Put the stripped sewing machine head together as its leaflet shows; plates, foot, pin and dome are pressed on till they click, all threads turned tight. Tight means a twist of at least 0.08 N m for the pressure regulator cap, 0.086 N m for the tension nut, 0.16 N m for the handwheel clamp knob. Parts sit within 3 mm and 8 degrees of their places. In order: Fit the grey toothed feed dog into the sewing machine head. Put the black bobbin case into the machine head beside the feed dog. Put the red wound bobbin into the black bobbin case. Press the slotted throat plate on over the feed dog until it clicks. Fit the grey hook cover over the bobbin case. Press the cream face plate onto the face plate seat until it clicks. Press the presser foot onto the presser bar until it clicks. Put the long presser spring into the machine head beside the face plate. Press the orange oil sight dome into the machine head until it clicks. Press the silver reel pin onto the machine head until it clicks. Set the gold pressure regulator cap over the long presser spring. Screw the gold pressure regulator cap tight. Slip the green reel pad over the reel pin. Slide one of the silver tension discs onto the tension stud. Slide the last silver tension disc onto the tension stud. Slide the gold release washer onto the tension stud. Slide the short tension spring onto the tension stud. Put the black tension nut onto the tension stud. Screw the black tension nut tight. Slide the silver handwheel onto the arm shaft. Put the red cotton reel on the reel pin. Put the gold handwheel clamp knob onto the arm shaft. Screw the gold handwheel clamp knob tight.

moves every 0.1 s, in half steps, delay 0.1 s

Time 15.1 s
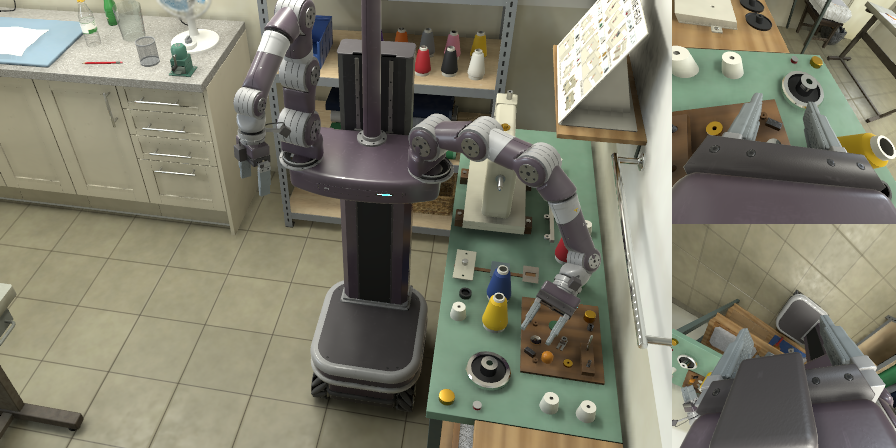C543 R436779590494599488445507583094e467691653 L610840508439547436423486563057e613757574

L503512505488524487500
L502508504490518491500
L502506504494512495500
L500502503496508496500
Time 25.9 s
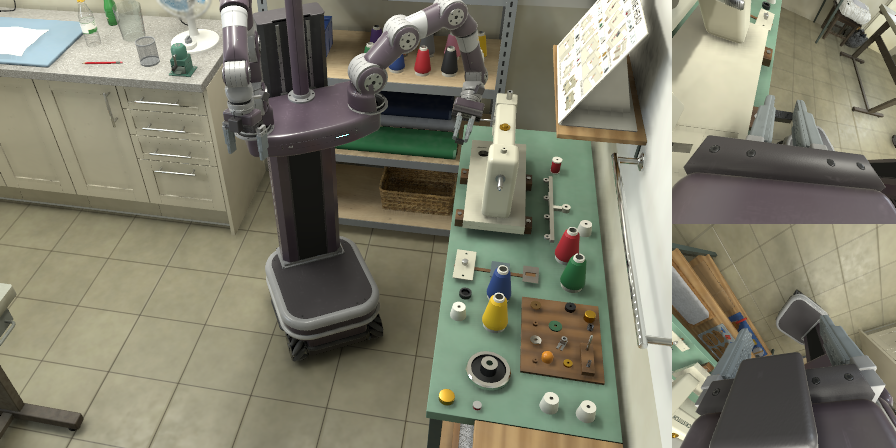C543 R429779624501599486411507545094e425692693 L592826699470550419404484525027e581737738

L581540553496496489500
L582530540495496490500
L578522526495496490500
L570514517495496490500
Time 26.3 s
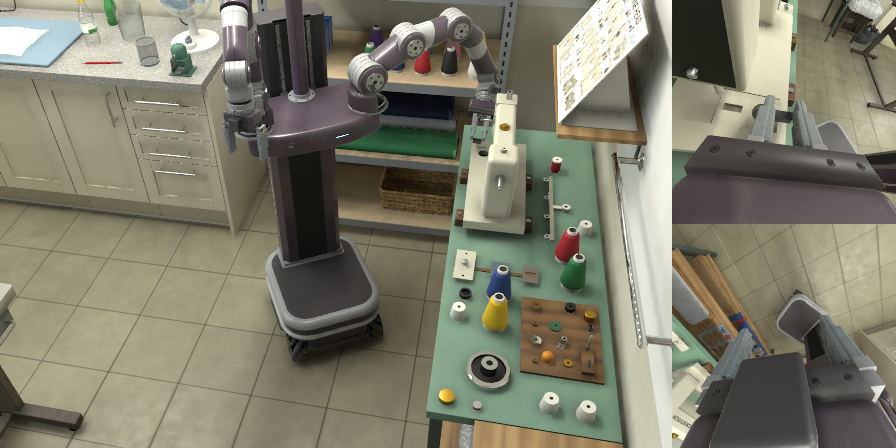C543 R429779624501599486411507545094e425692693 L607834709475549417403491524027e585749742

L563510510497496492500
L554508508497498495500
L544504504497498495500
L530502500497498495500
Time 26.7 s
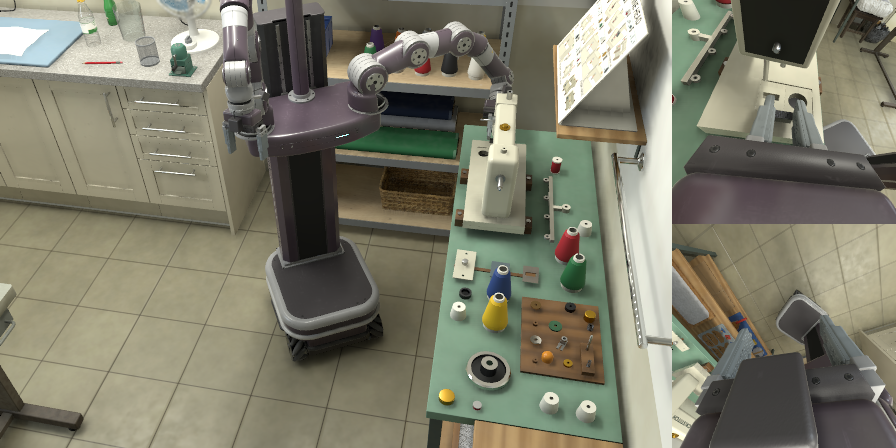C543 R429779624501599486411507545094e425692693 L622837713479547415403497523027e588763744

L517500499
L508498499
hold
hold
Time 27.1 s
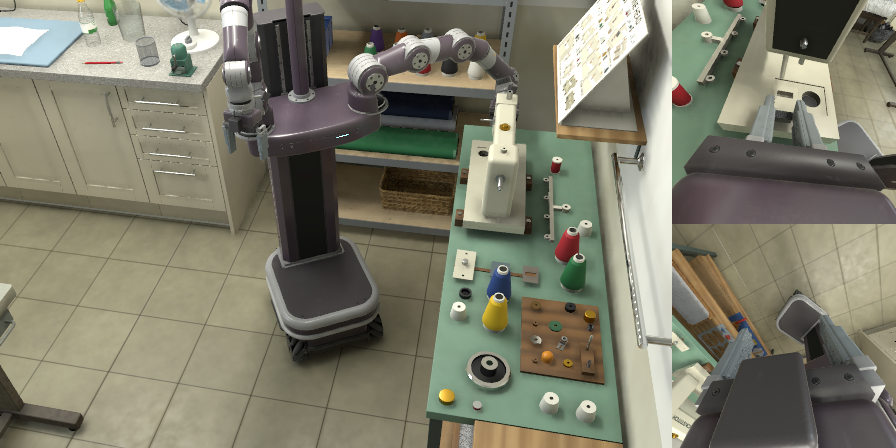C543 R429779624501599486411507545094e425692693 L626837713480547414402499522027e589765744

hold
hold
L495500488
L490502475
L486502458501500499500
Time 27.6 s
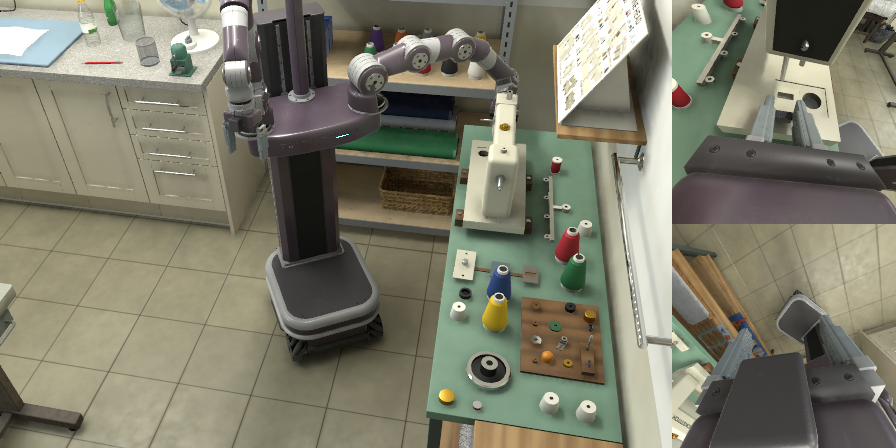C543 R429779624501599486411507545094e425692693 L625838711480547414402499522027e589764742

L484502449
L485502454
L488502465
L490504481
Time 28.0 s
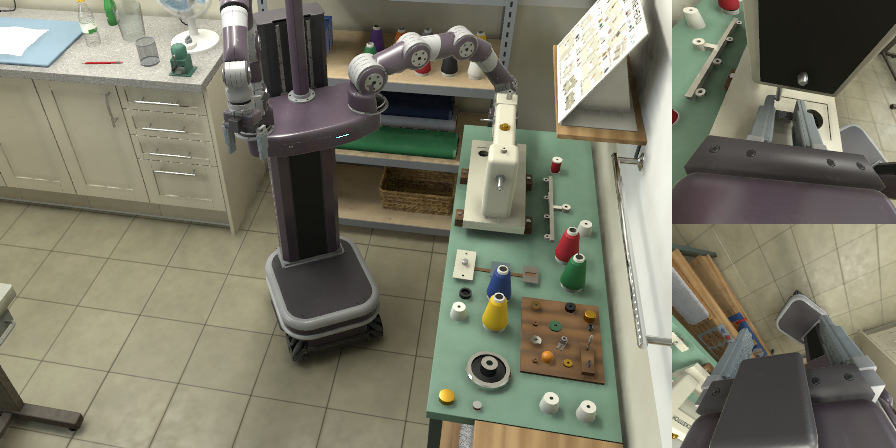C543 R429779624501599486411507545094e425692693 L623839701481548414402499522027e590760737

L494506492
L494504498500500500500
hold
hold
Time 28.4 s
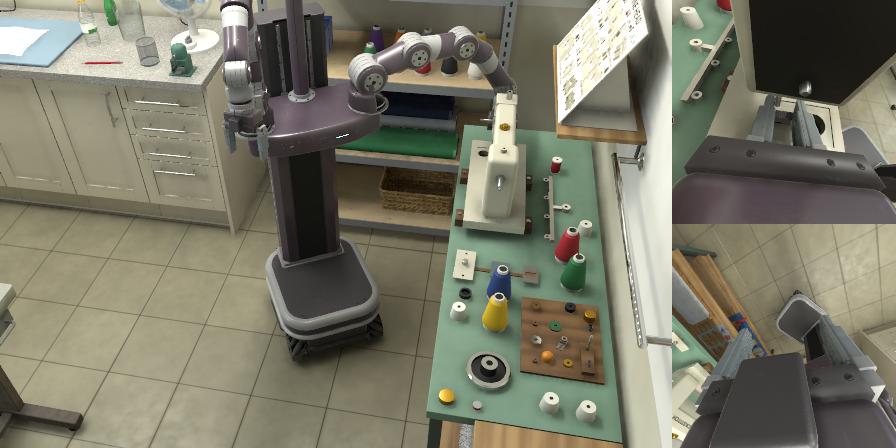C543 R429779624501599486411507545094e425692693 L623840700481548414402500521027e590760737

L494498500
L492498501
hold
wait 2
L492502501
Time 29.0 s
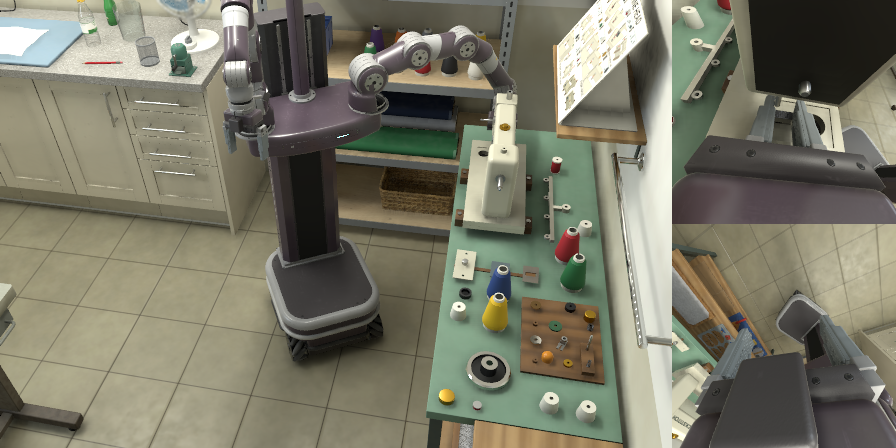C543 R429779624501599486411507545094e425692693 L623840700481548414402500521027e590759737

L490504502500504500500
L490506502
L489508501500502500500
hold
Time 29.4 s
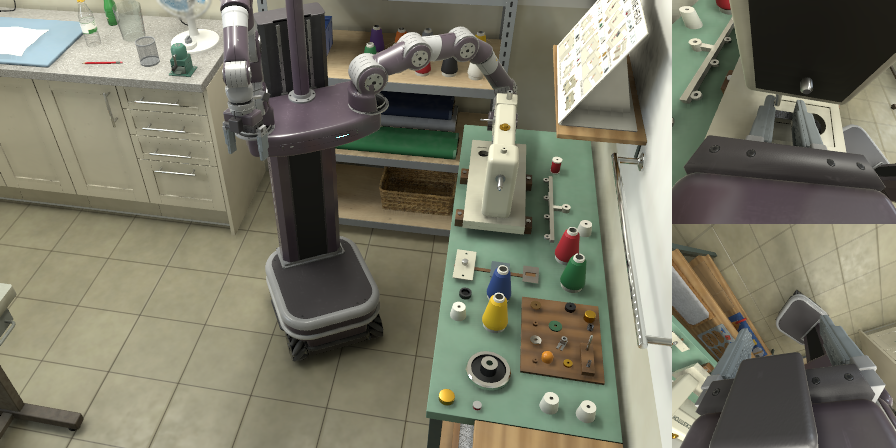C543 R429779624501599486411507545094e425691693 L623840700481548414402500522027e590760737

hold
L489504501
L489502501
hold
hold
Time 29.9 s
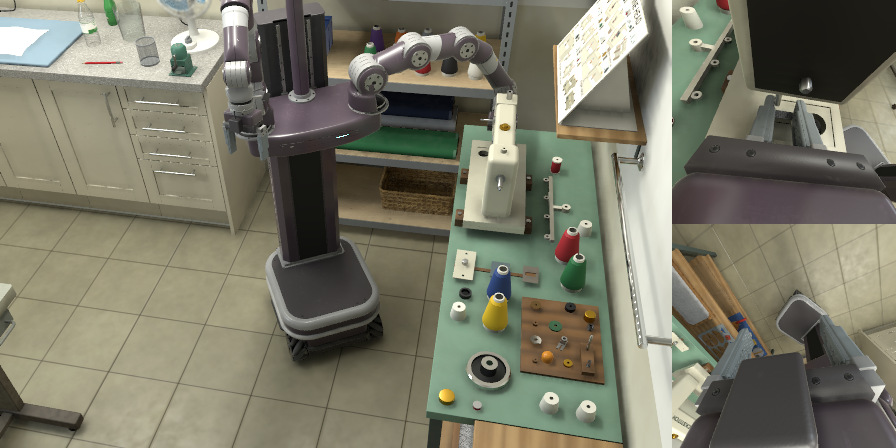C543 R429779624501599486411507545094e425692693 L623840700481548414402500522027e590760737

hold
hold
L490502502
hold
hold
L489502504
hold
L487502502
hold
hold
L489502501
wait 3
L487504502
L487506502
hold
hold
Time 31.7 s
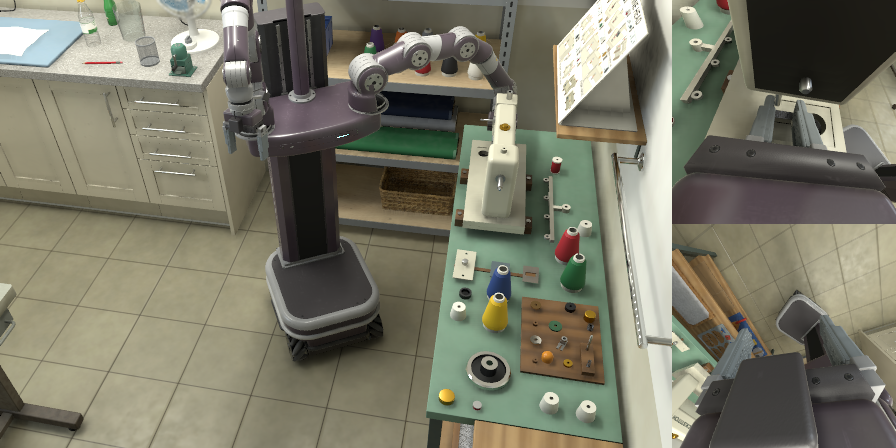C543 R429779623501599486411507545094e425692693 L623840700481548414402500522027e590760737

L489504501
L489502501
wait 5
L490502502
L489502504
hold
hold
L487502502
hold
L486502501
hold
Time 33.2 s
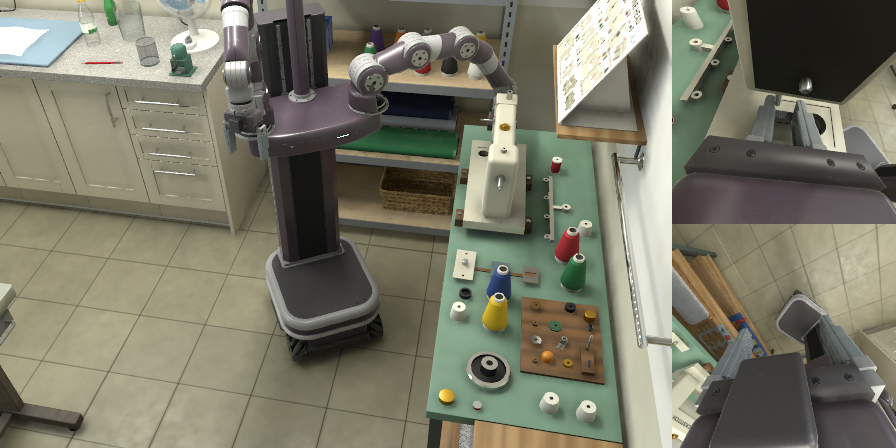C543 R429779624501599486411507545094e425692693 L623840700481548414402500521027e590760737

L487502499
L489502501
hold
L487504502
L487506502
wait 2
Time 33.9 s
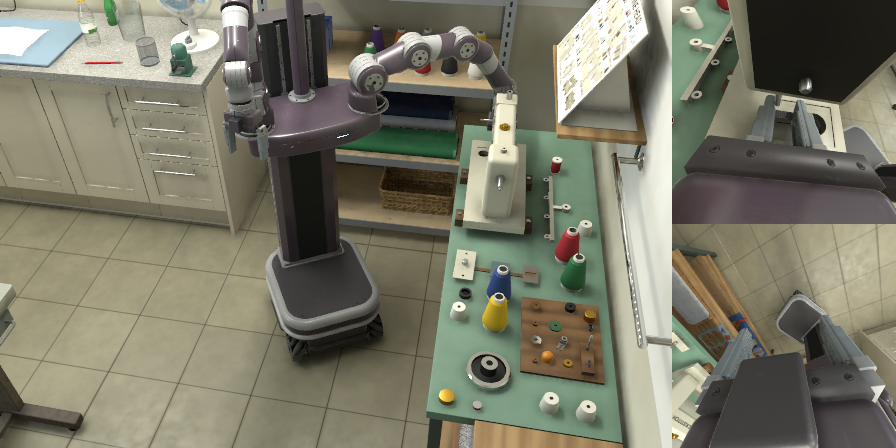C543 R429779623501599486411507545094e425692693 L623840700481548414402500521027e590760737

hold
L487502502
L489502501
L487502499
hold
L489502501
hold
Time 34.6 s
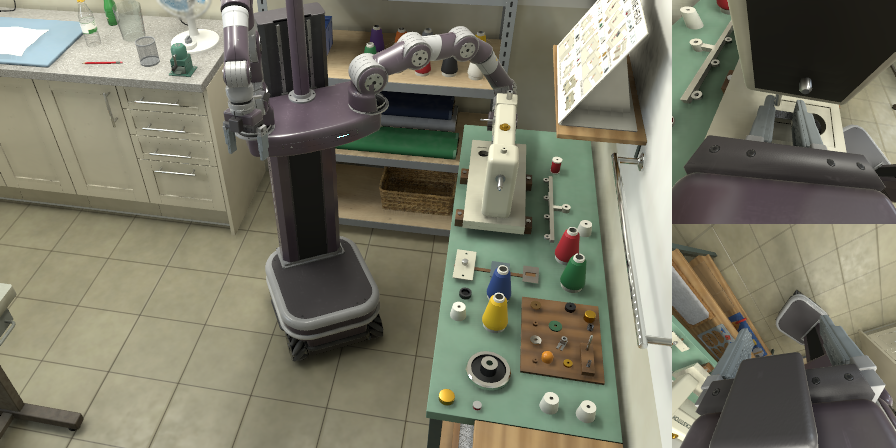C543 R429779624501599486411507545094e425692693 L623840700481548414402500521027e590760737

hold
L490502502
hold
hold
L489502504
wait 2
L486502504
hold
L485502502
L486502501
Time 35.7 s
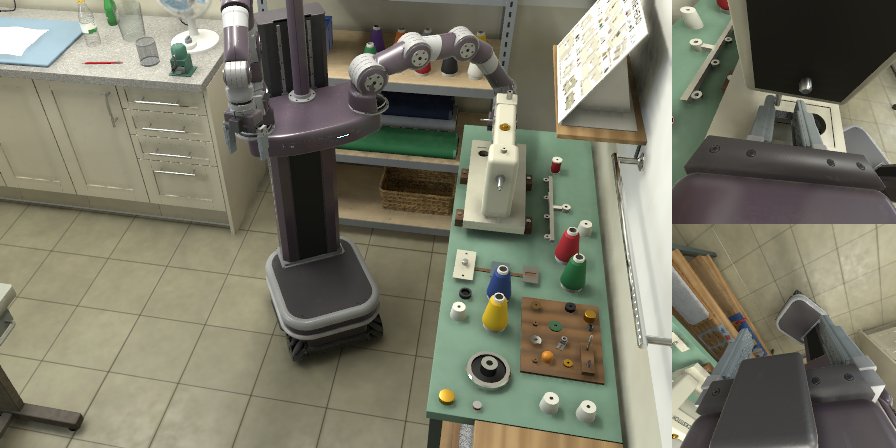C543 R429779623500599486411507545094e425692693 L623840700481548414402500521027e590760737

hold
hold
L487502499
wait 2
L487502502
L487504502
L487506502
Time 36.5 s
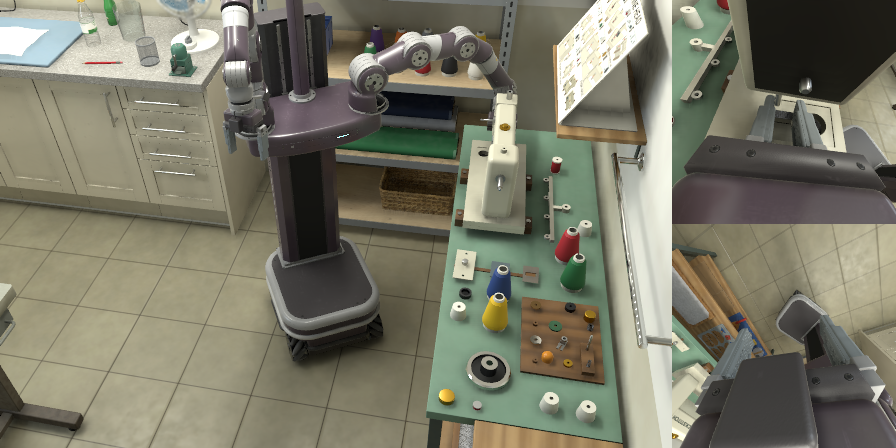C543 R429779623501599486411507545094e425692693 L623840700481548414402500521027e590760737

hold
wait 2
L489502501
L487502499
hold
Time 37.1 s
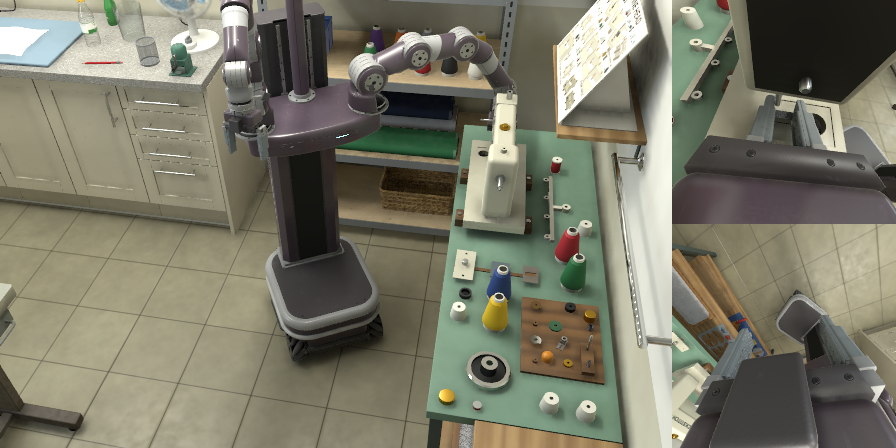C543 R429779624501599486411507545094e425692693 L623840700481548414402500521027e590760737

hold
L489502498
L490502499
hold
L490502502
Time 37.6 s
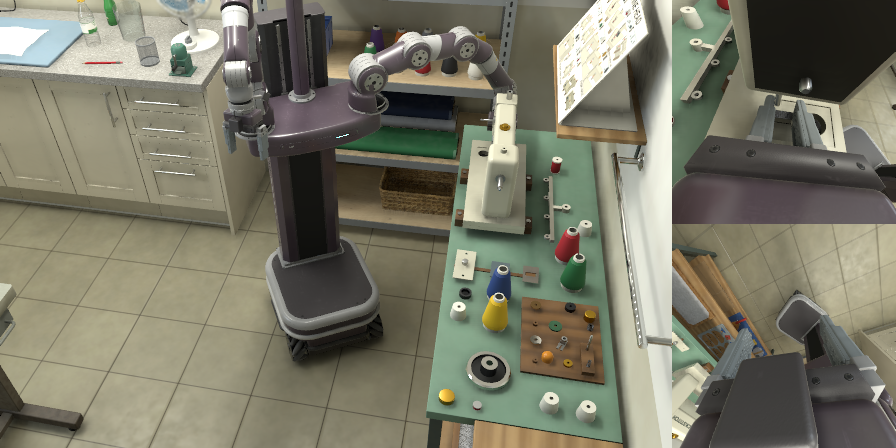C543 R429779624501599486411507545094e425692693 L623840700481548414402500521027e590760737

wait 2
L489502504
hold
L488502505
L486502504
hold
L485502502
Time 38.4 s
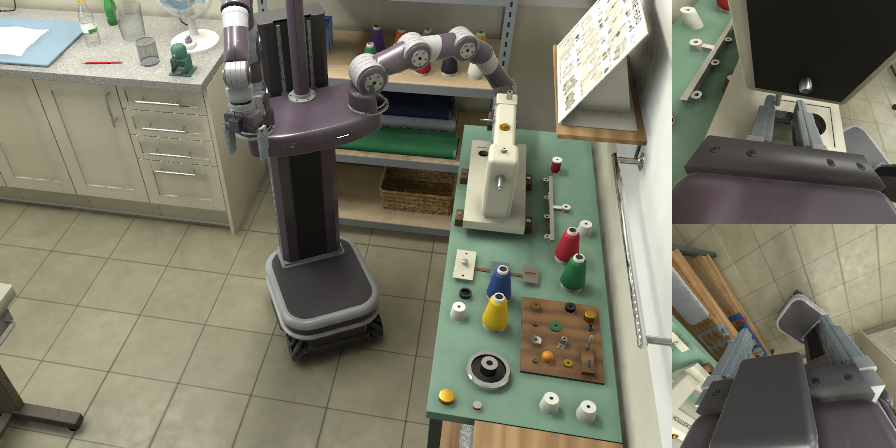C543 R429779623500599486411507545094e425692693 L623840700481548414402500521027e590760737

hold
L484502500
hold
L486502498
hold
L487502499
L487502502
L487504502
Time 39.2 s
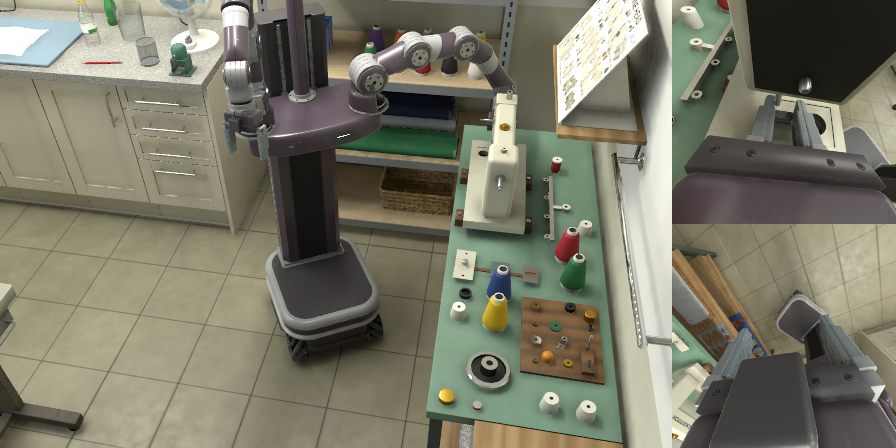C543 R429779624501599486411507545094e425692693 L623840700481548414402500521027e590760737

L487506502
hold
hold
L489504501500502503500
L492502501502502504500
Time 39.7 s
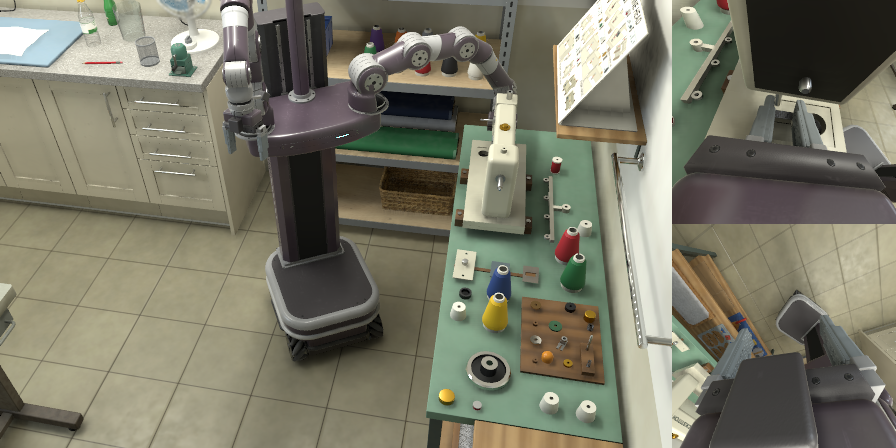C543 R429779624501599486411507545094e425692693 L623840700481548414402500521027e590760737

L493500499502502507500
L496498499502502507500
L499496499502502507500
L499496499503500508500
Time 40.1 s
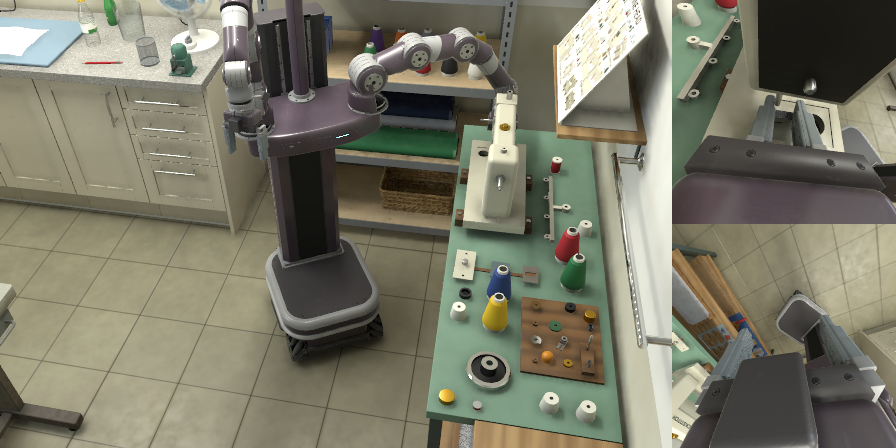C543 R429779624501599486411507545094e424692693 L622840700479547415403496522027e590762736

L500496500502500507500
hold
L500498500500500503500
hold
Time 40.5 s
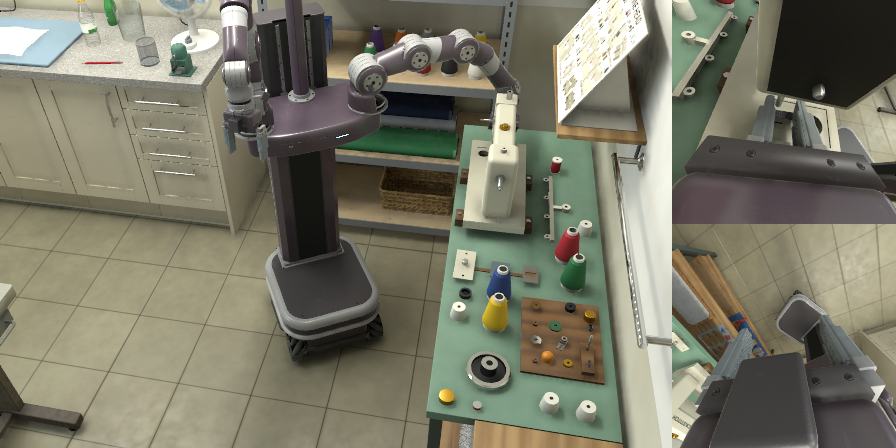C543 R429779624501599486411507545094e424692693 L623840700476547415403492522027e591762736

hold
L497498497
L496500499
L497502500
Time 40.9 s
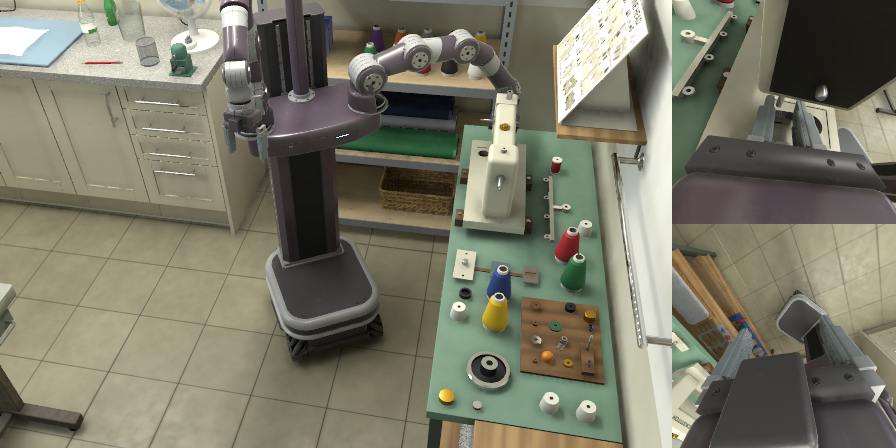C543 R429779624501599486411507545094e424692693 L623840700476547415403491522027e591762736

L499502499
L499504499
L499506499
hold
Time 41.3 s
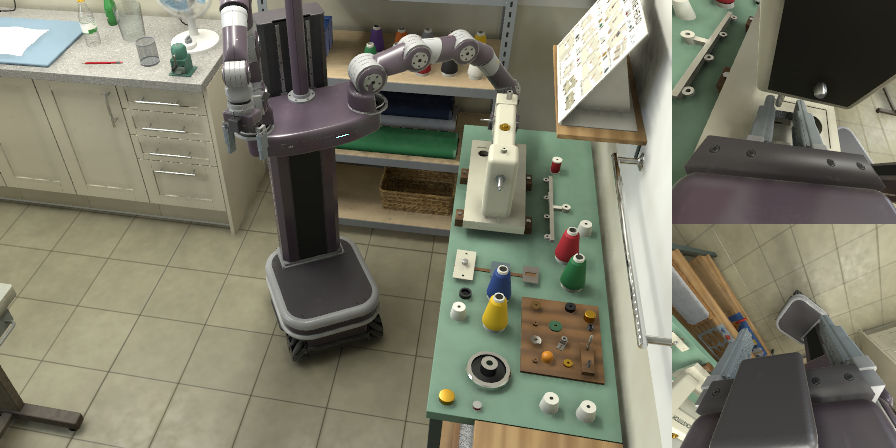C543 R428779624501599486411507545094e425692693 L622840700476547415403491522027e591763736

hold
L499504499503498500500
L499502499
L499500501
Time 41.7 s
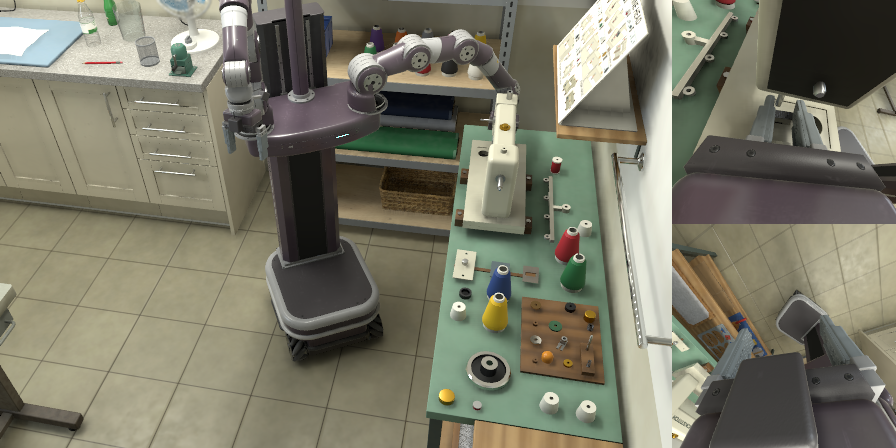C543 R429779624501599486411507545094e425692694 L622840700477547415403491521027e591763736

hold
hold
hold
L499498499
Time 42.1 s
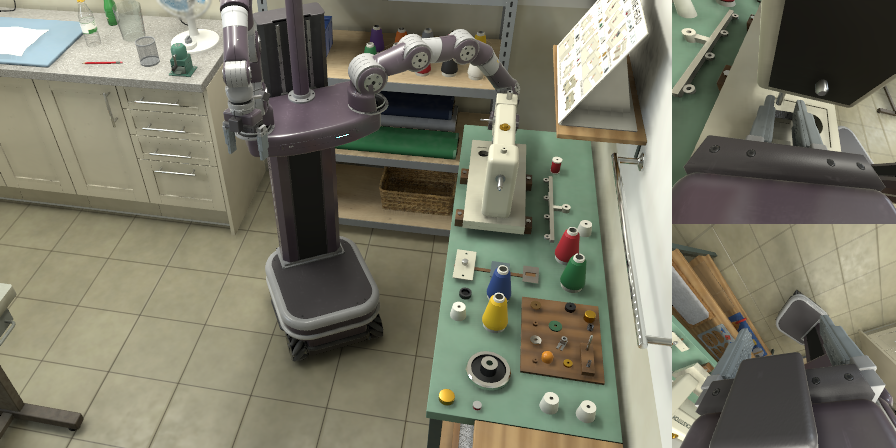C543 R429779624501599486411507545094e425692694 L623841700477548415403491521027e590762736

L499500499
L499502499
hold
hold
hold
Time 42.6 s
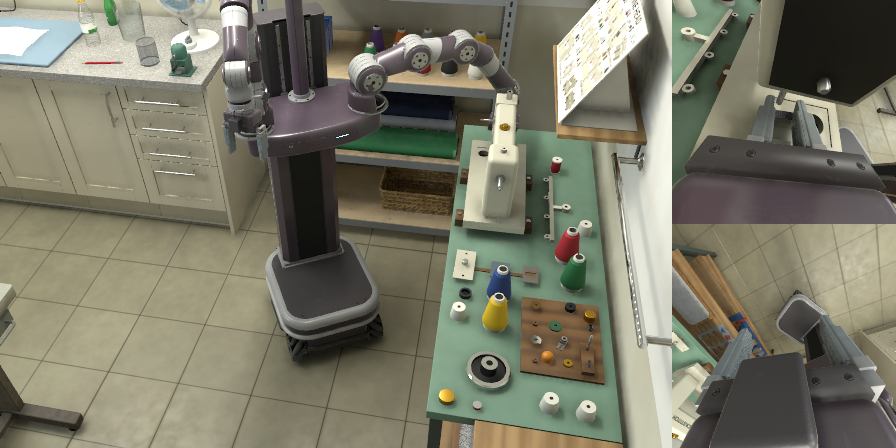C543 R429779624501599486411507545094e425692693 L623841700477548415403491521027e591763736

L497500500498500496500
L497500500498500493500
L497500500499500492500
L496500499498500490500
L496500499498500493500
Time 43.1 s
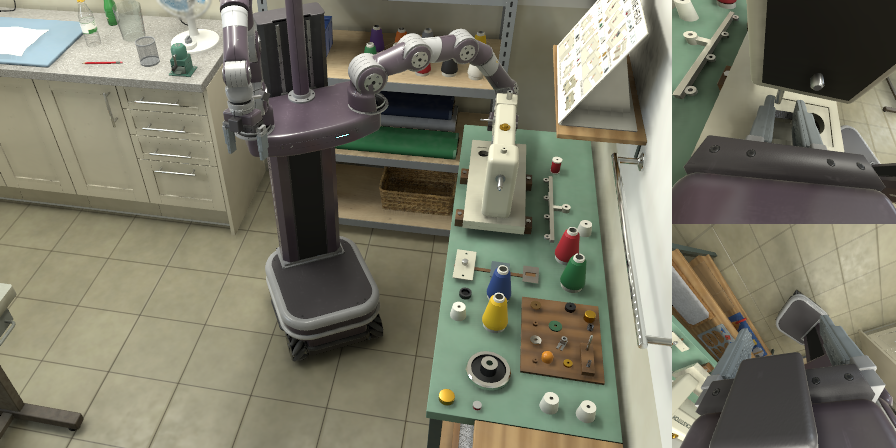C543 R429779624501599486411507545094e425692693 L622841700480548415402497521027e590762737

L497500500498500496500
hold
hold
L499498499501500499511
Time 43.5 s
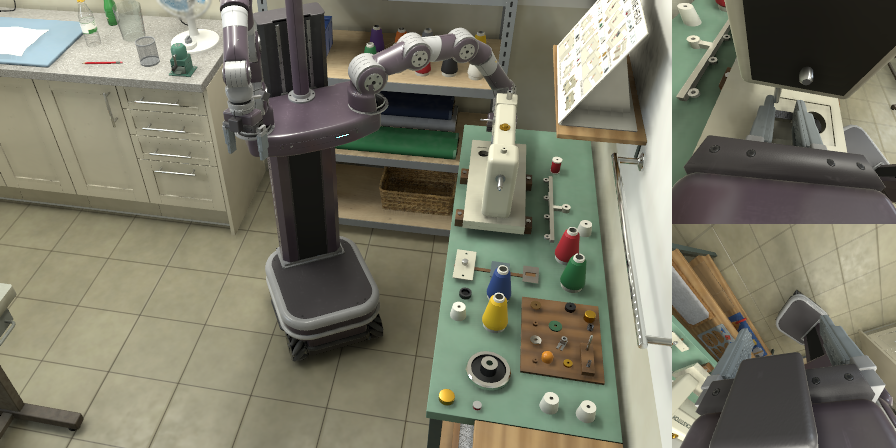C543 R429779624501599486411507545094e425692693 L622842700481547414402499521027e590762737

hold
L500496500
L499488504
L501478511500500500504
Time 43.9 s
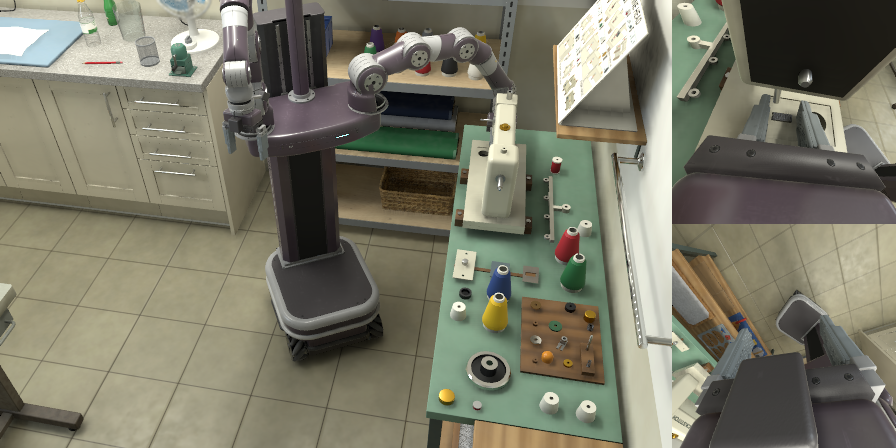C543 R429779624501599486411507545094e425692693 L622841700481548414402500521038e590761737

L505476534
L509480553
L510486552
L510488541
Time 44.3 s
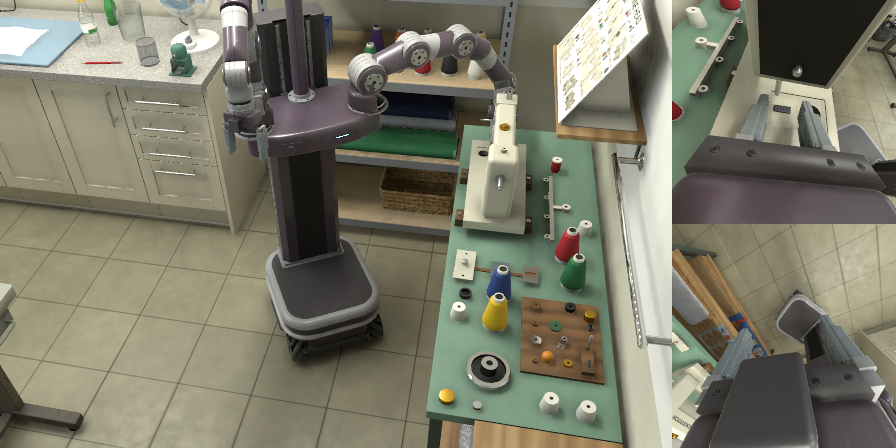C543 R429779624501599486411507545094e425692693 L624837707481548414402500521042e589760741

L505492528
L502494515500500500503
L499496507
hold
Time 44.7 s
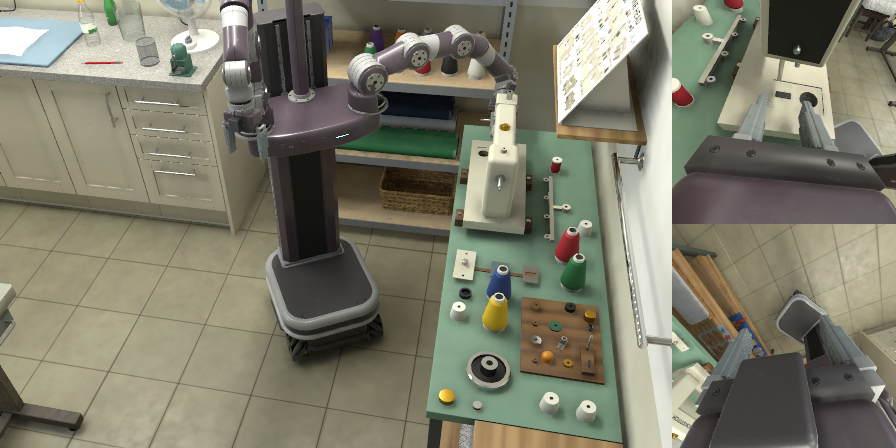C543 R429779624501599486411507545094e425692693 L625836714481548414402500521045e588763744

hold
hold
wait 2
L511498491500500494500
L527496484499500489503
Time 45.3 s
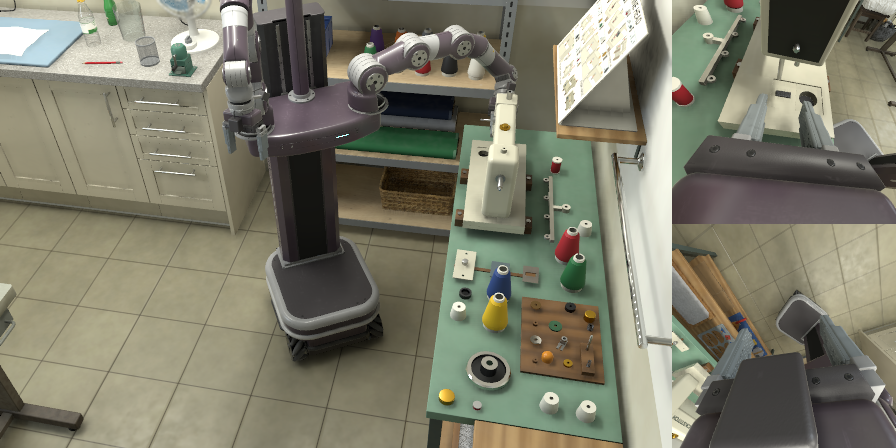C543 R429779624501599486411507545094e425692693 L626836714482548414402501521045e588763744

L552494471499500480500
L572490455501500472500
L578484439499500467500
L576476426498500466503
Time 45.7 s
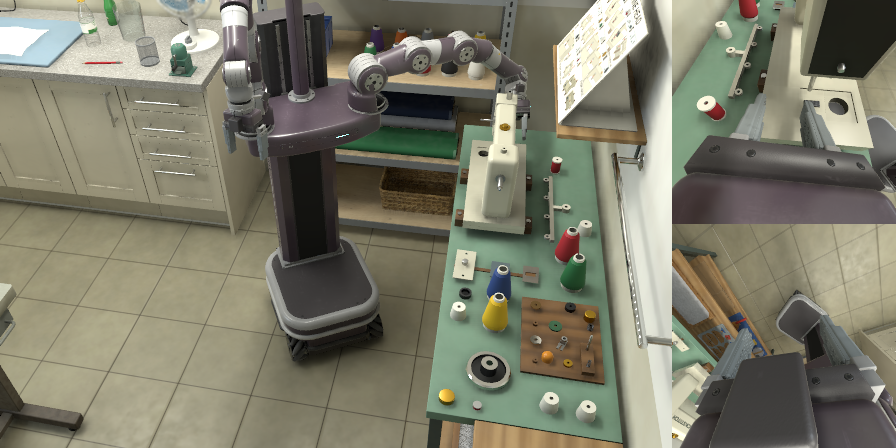C543 R429779624501599486411507545094e425692693 L640834705490550414404519522048e591767738

L564464415497500470500
L547454411497500476500
L530446406496498480500
L518440404496498483504
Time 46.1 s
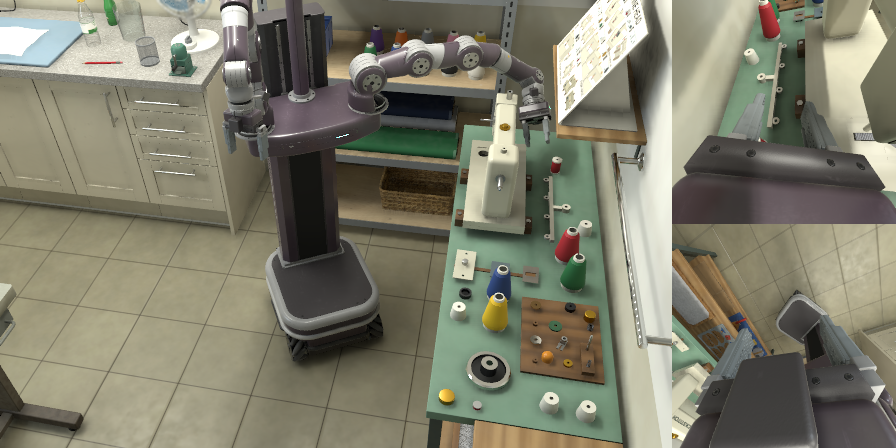C543 R429779624501599486411507545094e425692693 L652825686499550413410537522051e593762727

L506438406496498486500
L496438405496498489500
L489438404495498490500
L482440406495496493500
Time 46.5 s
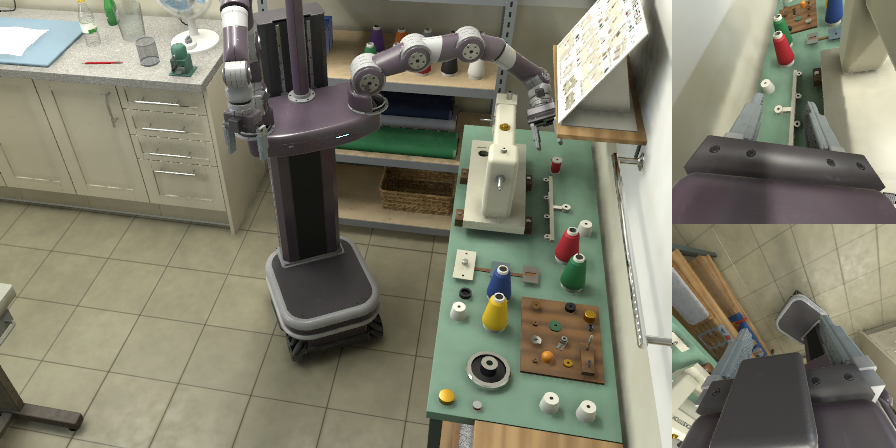C543 R429779624501599486411507545094e425692693 L652813665504547412413545520055e591748715

L474444405495496493500
L472446405496494496504
Re500502500 L469450406496492499500e474444451
L468452407494492500503
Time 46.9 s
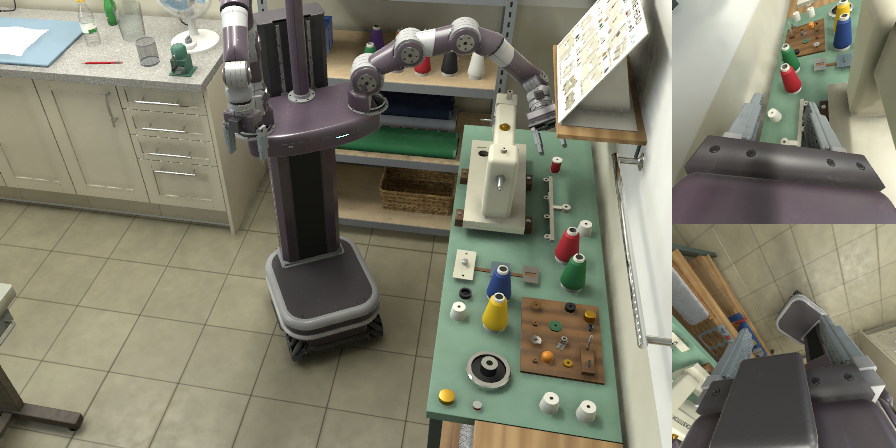C543 R429779624500599486411507545094e424692693 L648802647510545411414548515059e586738707

L466456409493492502500
L466456409495490503500
L468458410496490504500
L465460413498492506503
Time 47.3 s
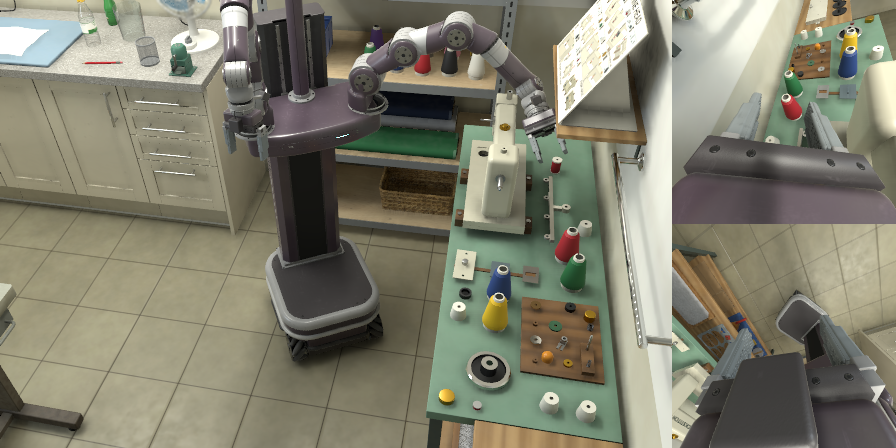C543 R429779623500599486411507545094e424692694 L641793626515542410412547507060e580729696

L460466416498492509500
L453470418499492510500
L440476417501492511500
L431482421504492511500
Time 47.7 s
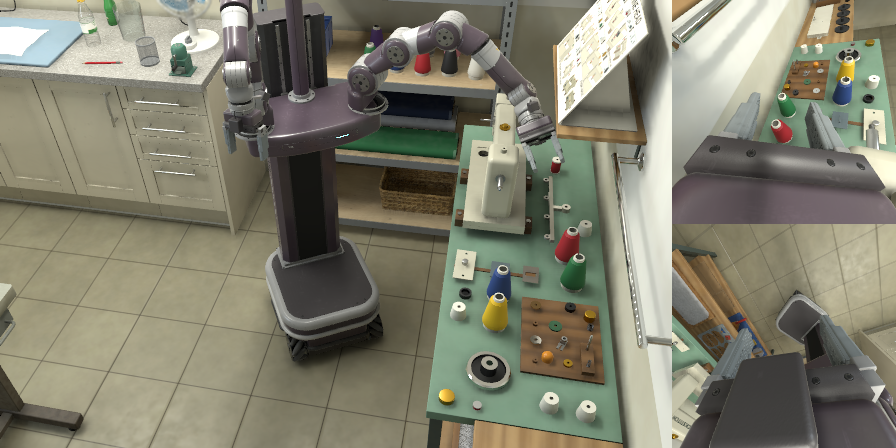C543 R429779623500599486411507545094e424692694 L630786604518543411408540500063e569722684

L426496424506492514500
L423510427508494515500
L419528431509496516500
L423542437509496516500
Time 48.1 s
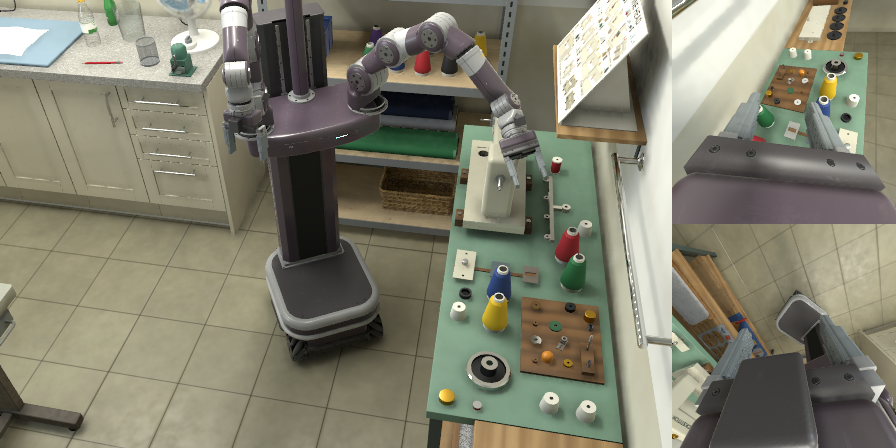C543 R429779623501599486411507545094e424692694 L616788589518549415405531498063e562720677

L426556445509496516500
L429564450511498515500
L431572455511498515500
L435578459511498515500
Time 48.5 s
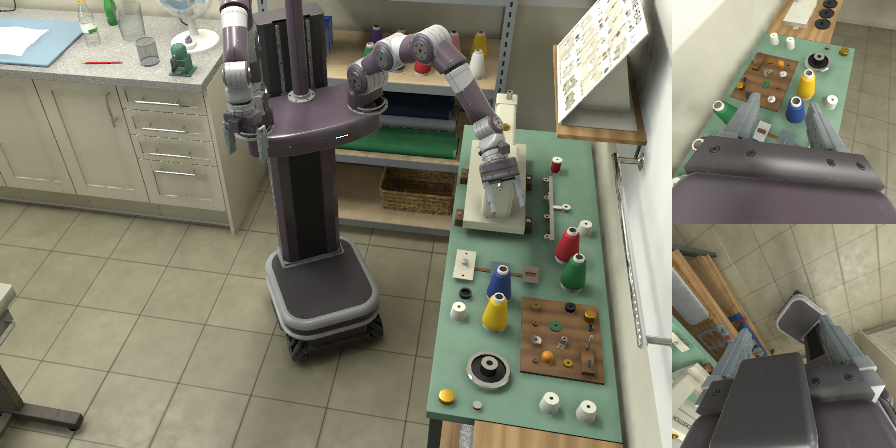C543 R429779623501599486411507545094e424692694 L598803576513559420402518497063e556725664

L440580463511498515500
L443586465511500515500
L447590466509500511500
L454590467508498509500
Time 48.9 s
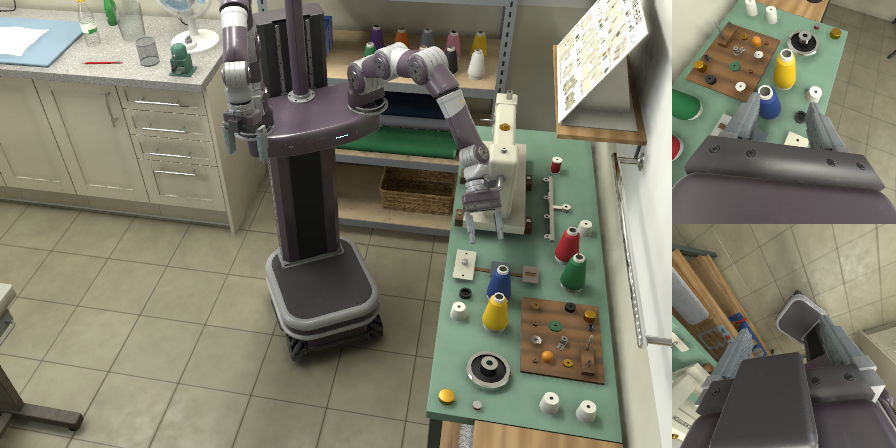C543 R429779623501599486411507545094e424692694 L586823567507566425400508497063e554737654

L459588471506498511500
L466580475505498510500
L473560482
L482540487500500503500
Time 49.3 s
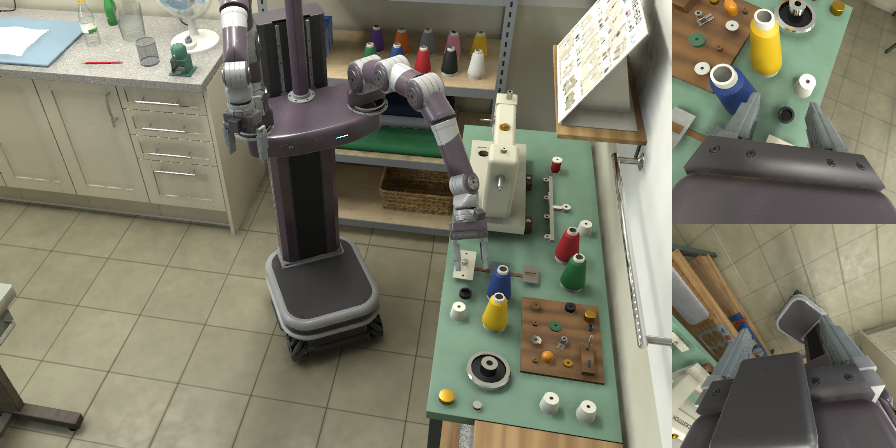C543 R429779623501599486411507545094e424692694 L579839562504570428400502496063e552748648

L490524494500500503500
L494514498
hold
hold
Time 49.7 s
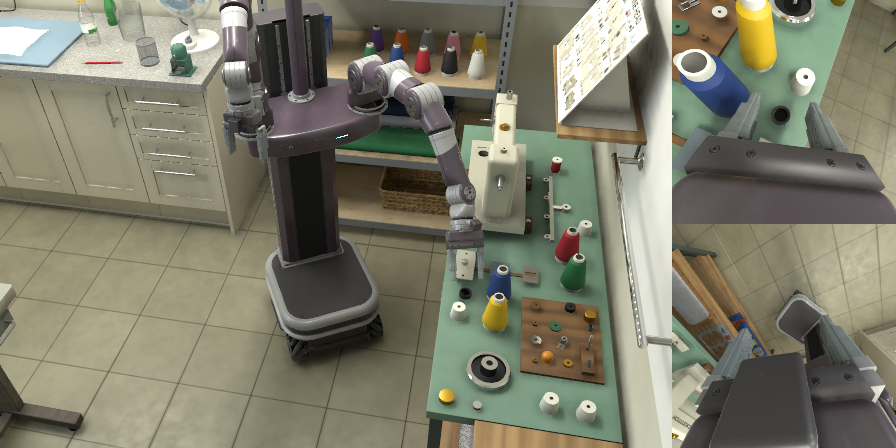C543 R429779623501599486411507545094e424692694 L577844560503570429400500496063e551754645

hold
hold
L499498501
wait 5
L500498503
hold
hold
hold
L499506499500500500496
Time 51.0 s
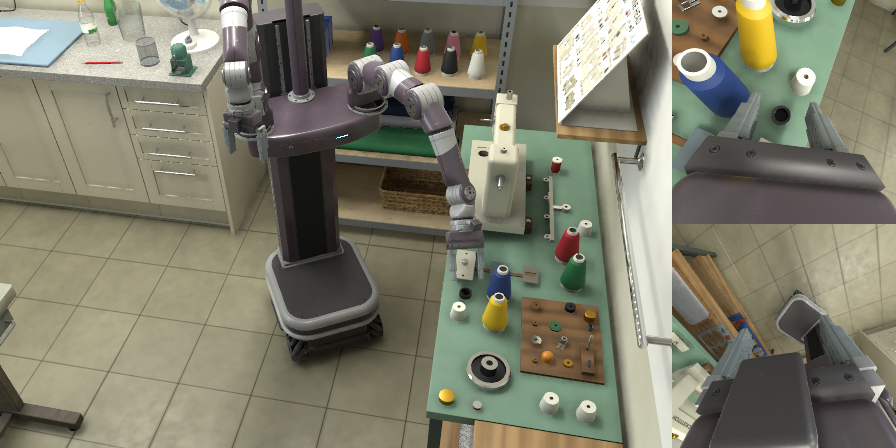C543 R429779623501599486411507545094e424692694 L577844560503570428400500496063e551755645

L498516496500498500486
L499528492
L499534489500500500500
L498532493
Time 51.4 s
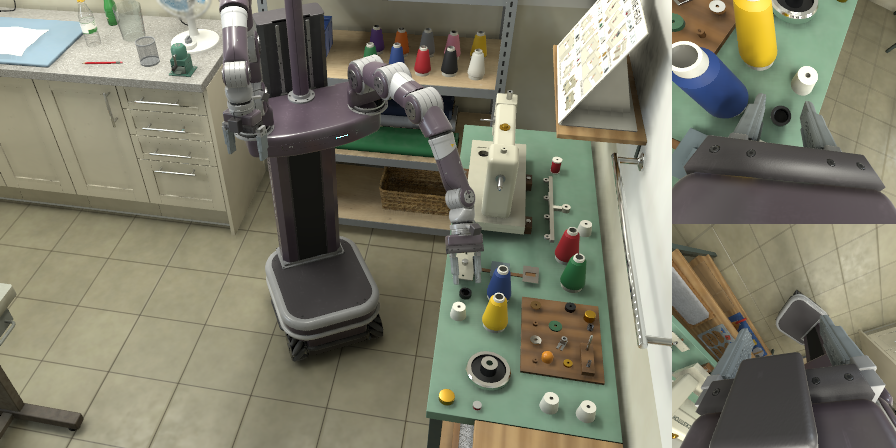C543 R429779623501599486411507545094e424692694 L577849559504570429400500495049e551761644

L499526499500500500500
L500516500
L499510501
L499504501
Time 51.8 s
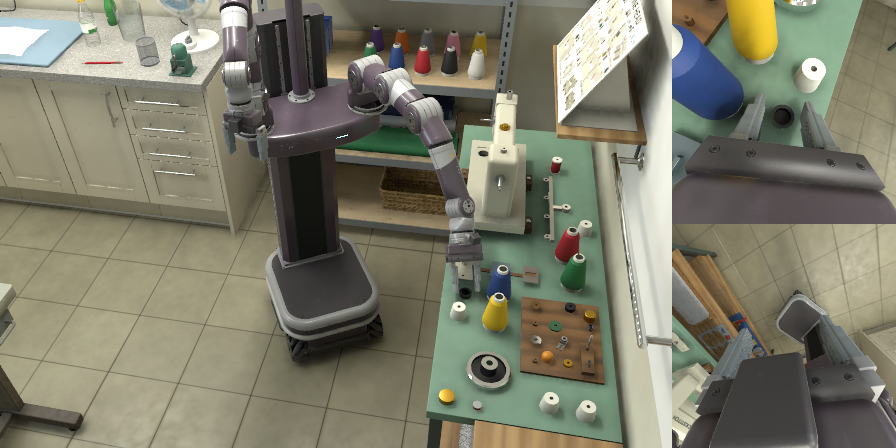C543 R429779623501599486411507545094e424692694 L577855558503570429400500495049e552765644

hold
hold
L499498501500500500460
L499498501500500500460
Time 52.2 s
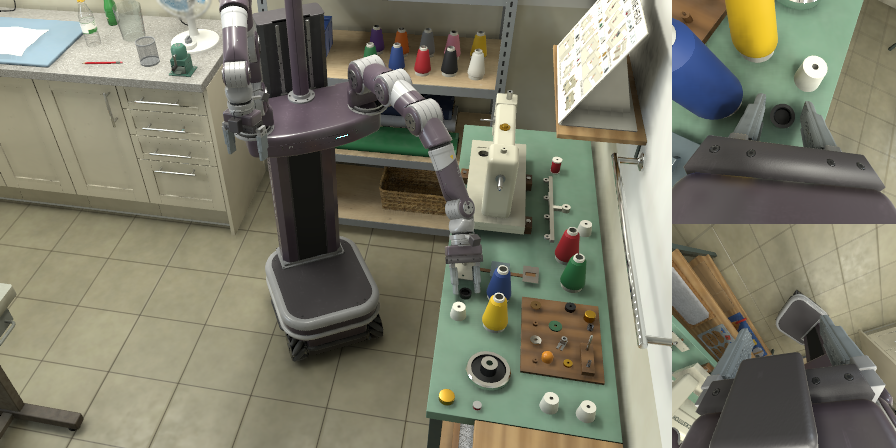C543 R429779623501599486411507545094e424692694 L577855558503570429400500495037e551766643

L500496503500500500463
hold
L499496501
L499490501
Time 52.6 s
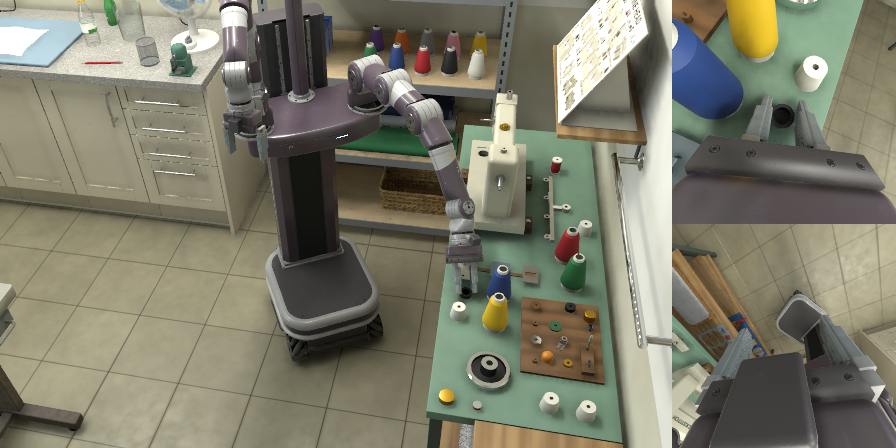C543 R429779623501599486411507545094e424692694 L577855558503570429400500495033e552766643

L499482501
L499476501
L497474503
L497478503
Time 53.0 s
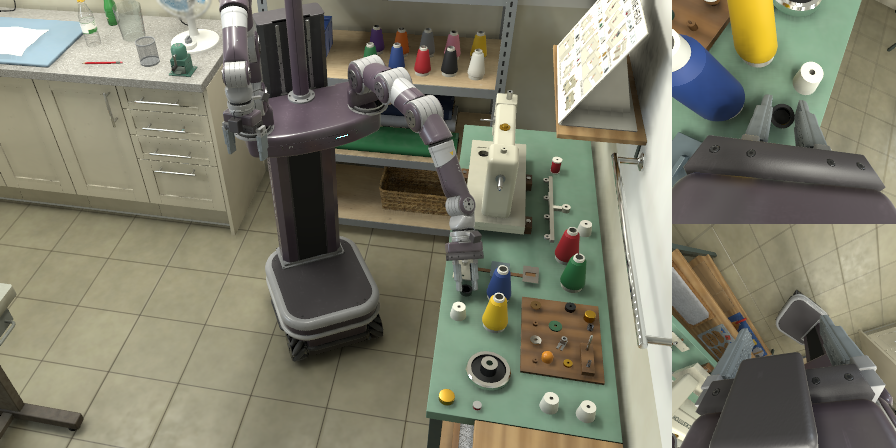C543 R429779623501599486411507545094e424692694 L577851558503570429400500495033e551762644

L499486501
L499494501
hold
hold
L498486506500502500500
